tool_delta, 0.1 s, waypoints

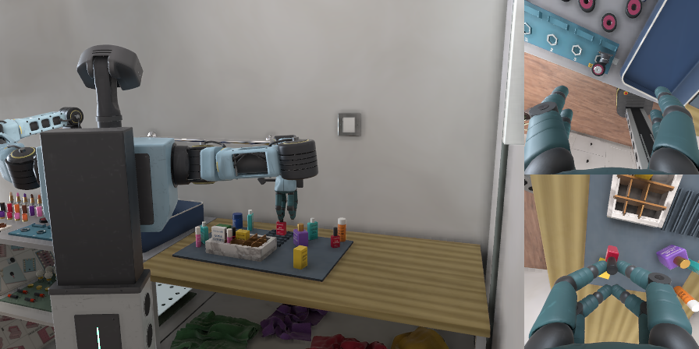R 69 431 1435, 1 100 0, 24 0 97, 8, tips 19 -12 130, 19 13 130, -19 6 128, -19 -6 128. L -684 345 1690, 0 100 0, 100 0 0, 112, tips 19 66 131, 19 -66 131, -19 -66 131, -19 66 131. Base. Camera 599, 0 20 98, 100 2 0

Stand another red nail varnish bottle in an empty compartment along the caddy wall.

R589520503500502495492t500509496i500485493m500493496r500507496 L500501500500500500500 B500500500
